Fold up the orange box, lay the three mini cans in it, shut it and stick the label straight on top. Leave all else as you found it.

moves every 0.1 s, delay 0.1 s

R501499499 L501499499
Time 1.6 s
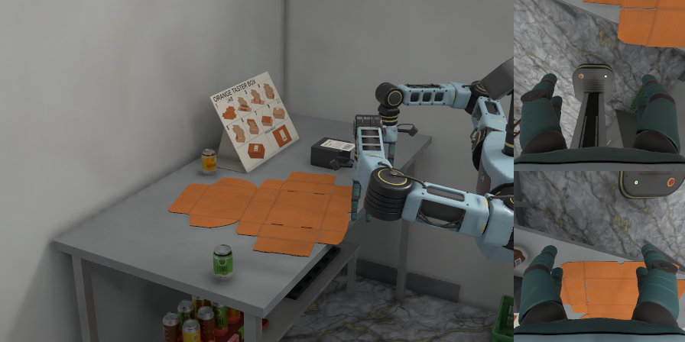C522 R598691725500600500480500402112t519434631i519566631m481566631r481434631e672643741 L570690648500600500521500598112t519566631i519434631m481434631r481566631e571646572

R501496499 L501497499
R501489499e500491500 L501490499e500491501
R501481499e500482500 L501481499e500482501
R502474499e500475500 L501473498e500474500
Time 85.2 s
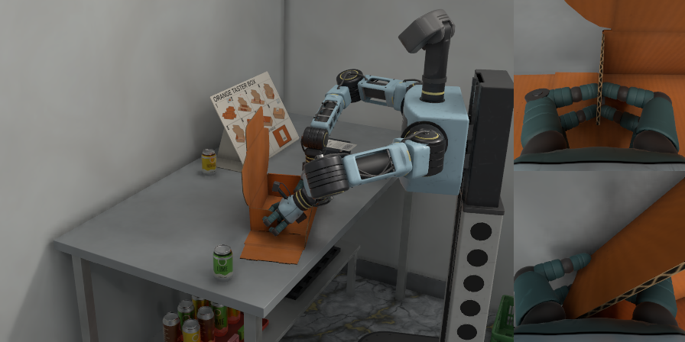C522 R544728735500600501419500441005t519484607i519505606m481510605r481483607e579648798 L504723681426565515520501598000t519507606i519494604m481493610r481507610e541651606

R502514500t500509493i500487488m500489491r500515488
R502515500t500503498i500495496m500496497r500506496
R502516500t500499500i500501500m500501500r500499500
R502517500t500498500i500502500m500502500r500498500
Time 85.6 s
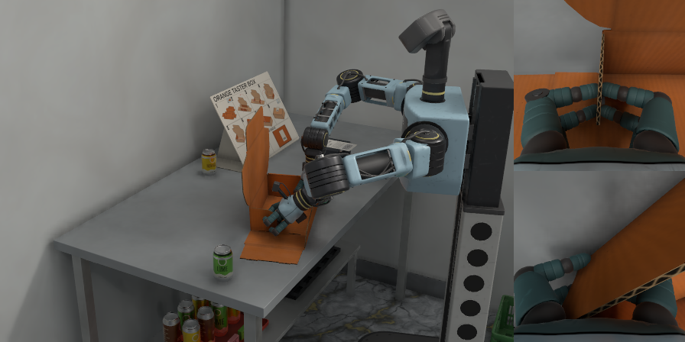C522 R544728735500600501420500441005t519483607i519505605m481510605r481483607e579649798 L504723681426565515520501598000t519507606i519494604m481493610r481507610e541651606

Rt500499500r500499500
Ri500501501m500501500
hold
hold
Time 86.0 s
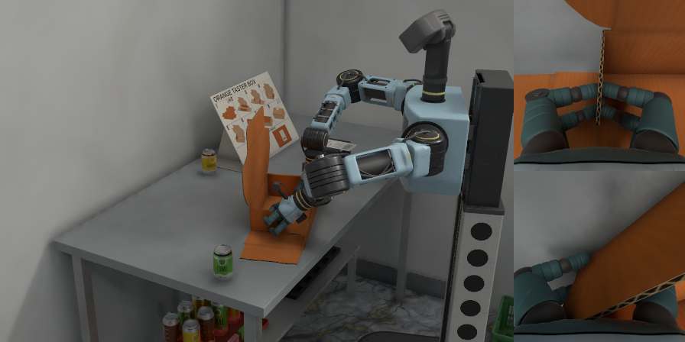C522 R545728735500600502420501440009t519481607i519507605m481512605r481481607e579649798 L504723681426565515520501598000t519507606i519494604m481493611r481507610e541651606

R501513501t500498502i500504504m500499504r500498502 L499502499t500496497i500505496m500504497r500498498
R501511501 L500501499t500501500i500501500m500500499r500500499
R501508501 L501500499t500502500i500498500m500498500r500502500
R501506502i500501501m500501501 L503498499t500504500i500496500m500496500r500504500
Rt500503498i500496497m500497498r500505498 L509492498t500510501i500489502m500487499r500513499
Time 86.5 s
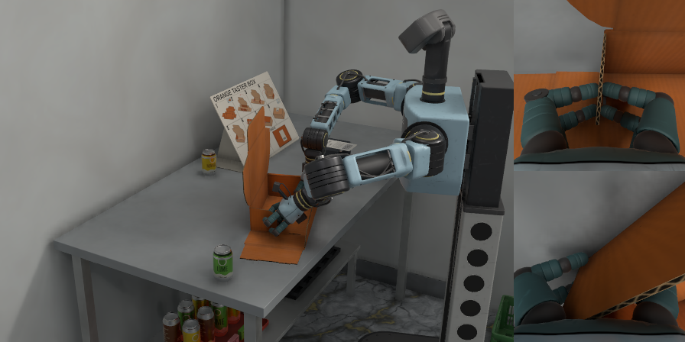C522 R545728735500600502420502440014t519480609i519510609m481512608r481479608e579649798 L505723681426565515520501598000t519509607i519493604m481491611r481509610e541651606

R501506501t500507496i500491494m500492494r500510495 L518484497t500518502i500481505m500481498r500517499
R501506501t500509495i500488492m500489492r500513492 L532474495t500513502i500486504m500486498r500513499
Rt500506496i500491494 L540468493501498499500t500506502i500491503m500493499
Rr500510493 L535466491506491492500m500499500
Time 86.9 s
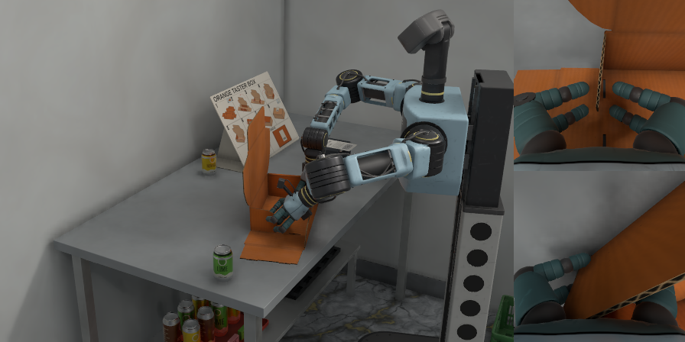C522 R544728735500600502420501440006t519483607i519506606m481510607r481482608e579649798 L510718680426566515519500598030t519524609i519478608m481476610r481523610e542650603

Rt500505497 L523468489513483484500
Re500502500 L513473487519473476500e513488477
Re500503500 L509478485523465471500e514490477
Re500502500 L510482484523459469500e513493480
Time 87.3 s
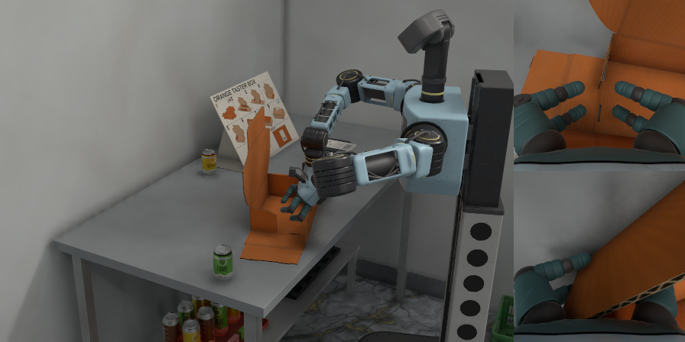C522 R544728735500600501420501440006t519484607i519506607m481510608r481483608e579649798 L519708676434574512503487599033t519525610i519475609m481475610r481525609e545646597

L513486484522456469500e513498481
L517491484520454470500e511499486
L519495484517452472500
L521501484513449473500
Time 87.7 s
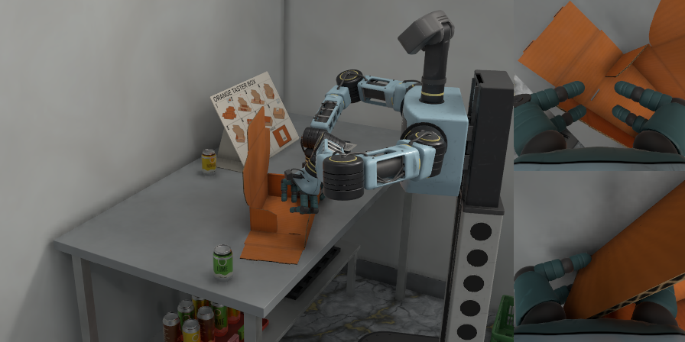C522 R544728735500600501420501440006t519484607i519506607m481510608r481483608e579649798 L524703671458590508451470582033t519525610i519475609m481475610r481525609e549645591

L521508485509449475500
L516519488505456479500
L510529493503467484500
L506538496501480490500
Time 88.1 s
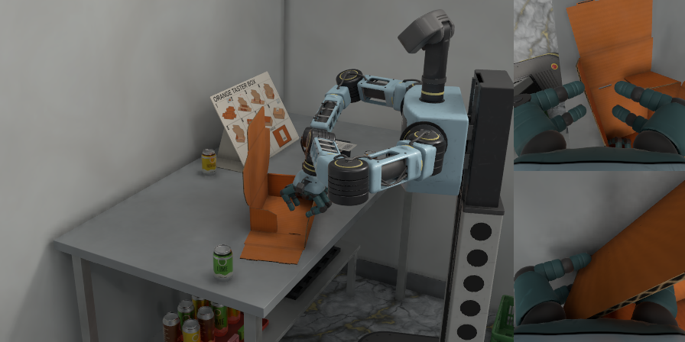C522 R544728735500600501420501440006t519484607i519506607m481510608r481483608e579648798 L531705665482598503409482537033t519525610i519475609m481475610r481525609e551646588

L504540499500492496500
L495527502501507502500e500508500
L484511505503520507500e502500498
L476499508505531511500
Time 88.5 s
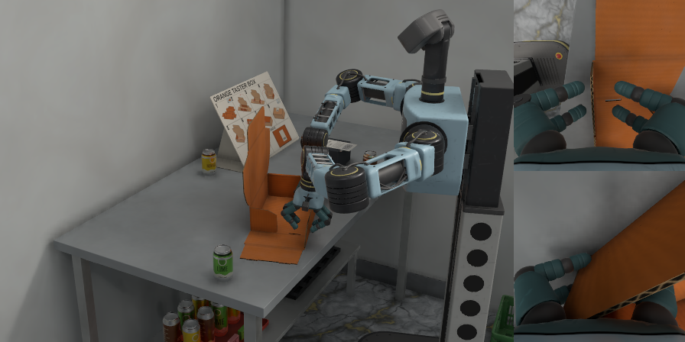C522 R544728735500600501420501440006t519484607i519506607m481510608r481483608e579648798 L532717664489599502403489523033t519525610i519475609m481475610r481525609e551651589

L473495511507537513500
L477496515509540514500
L481497518511541514500
R502506501 L486499521512542512500
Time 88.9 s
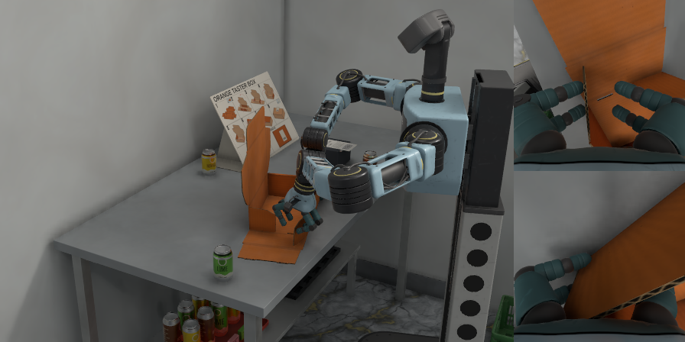C522 R544728735500600501420501440006t519484607i519506607m481510608r481483608e579648798 L524717668480597515421475556034t519525610i519475609m481475610r481525609e553650587

L490501522513543509500
L494504524513544507500m500501499
L497505526513543506500
L499502532512542505500e489503512
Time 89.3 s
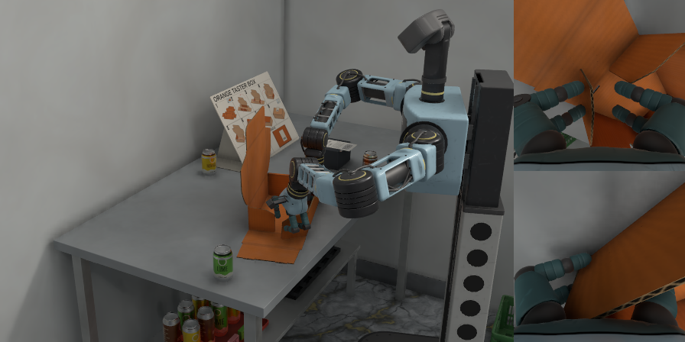C522 R544728735500600501420501441006t519484607i519506607m481509608r481483608e579648798 L520717675483591538459458581034t519525610i519475609m481475610r481525609e555652584

L503499537512540503500e483505520
L509496543511533501500
L517496545509525500500m500500501
L528498539506515500500
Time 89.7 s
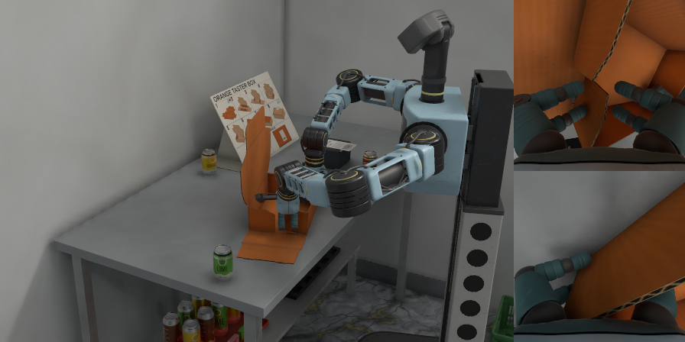C522 R544728735500600501420501441006t519484607i519506607m481509608r481483608e579648798 L521717687501584554500446584034t519525610i519475609m481475609r481525609e551653589

L535500529
L529501516
L517501507501500500500
hold
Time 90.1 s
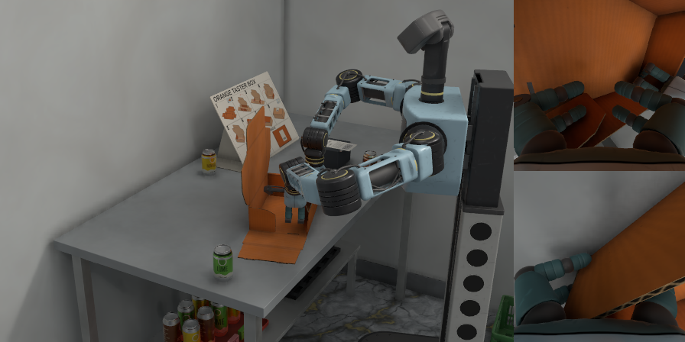C522 R544728735500600501420501440006t519484607i519506607m481510608r481483608e579648798 L530717698508581558511442581034t519525610i519475609m481475610r481525609e547655595

hold
hold
L486499494
L473498486499500500500
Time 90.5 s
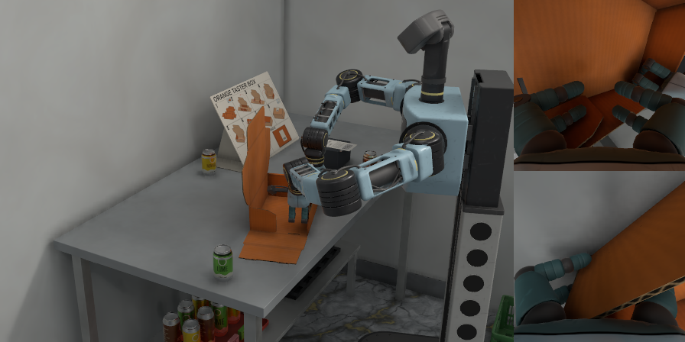C522 R544728735500600501420501440006t519484607i519506607m481510608r481483608e579648798 L532717698508581558511441580034t519525610i519475609m481475610r481525609e547656595

L468498474497500501500
L475499467495500501500
L486501465493499501500
L494500468491499501500
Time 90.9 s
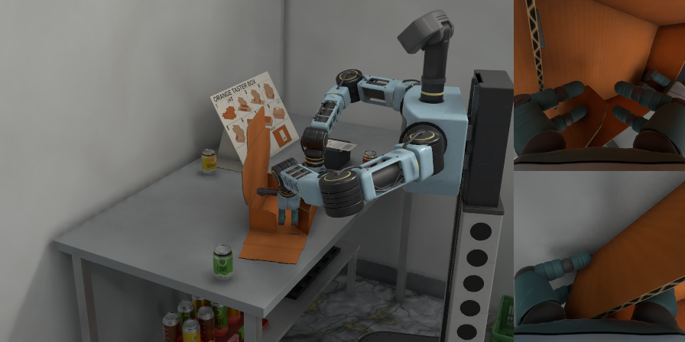C522 R544728735500600501420501440006t519484607i519506607m481510608r481483608e579648798 L523716691508582556511443582034t519525610i519475609m481475610r481525609e549655592

L500489473491500501500
L503476479492500501500
L503466483495497500500e507482491
L500465486497493496500
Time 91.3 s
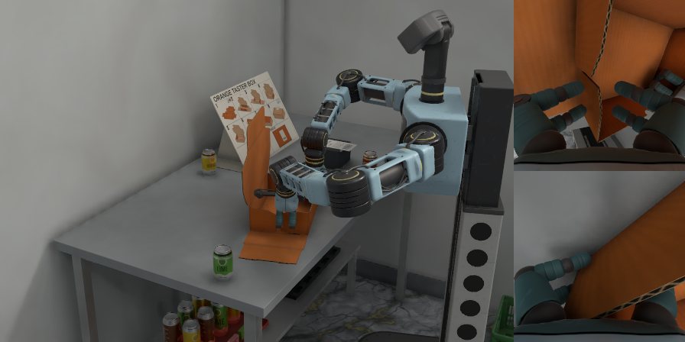C522 R544728735500600501420501440006t519484607i519506607m481510608r481483608e579648798 L522714681507587548511451586034t519525610i519475609m481475610r481525609e552652587

L496478485498481489500
L493494482498469482500
L491505480497459477500
L490508478497453474500
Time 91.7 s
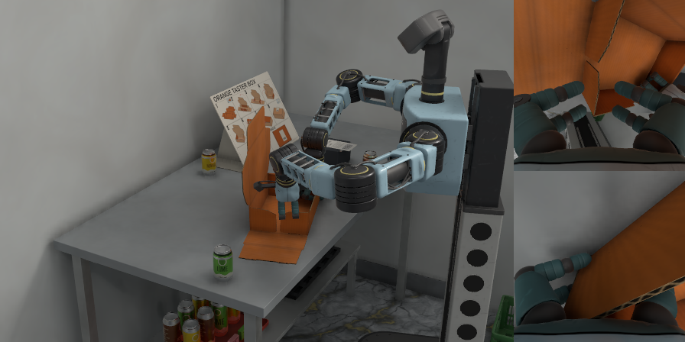C522 R544728735500600501420501440006t519484607i519506607m481510608r481483608e579648798 L521706675507588547491454588034t519525610i519475609m481475610r481525609e555648584

L490509478497450472500
L491509477497449471500
L491509477496449471500
L491508478496450471500e507499494
